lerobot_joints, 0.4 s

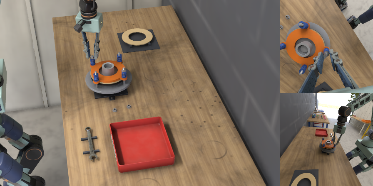R joints 27 20 41 107 -15 59 133, 470 57 143, 0 1 -100, -92 39 1, 22. Torso joints 329. Base. Camera 363 -1563 1231, 14 76 -63, 98 -19 -1
{"j1.pos": 27.2, "j2.pos": 19.9, "j3.pos": 41.3, "j4.pos": 106.5, "j5.pos": -14.7, "j6.pos": 59.3, "j7.pos": 133.1, "grip.pos": 16, "t1.pos": 328.9, "forward.pos": 0.0, "left.pos": 0.0, "turn_left.pos": 0.0}

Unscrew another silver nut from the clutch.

{"j1.pos": 22.1, "j2.pos": 18.6, "j3.pos": 34.9, "j4.pos": 106.5, "j5.pos": -11.9, "j6.pos": 58.8, "j7.pos": 166.8, "grip.pos": 16, "t1.pos": 329.1, "forward.pos": 0.2, "left.pos": -0.1, "turn_left.pos": 0.0}
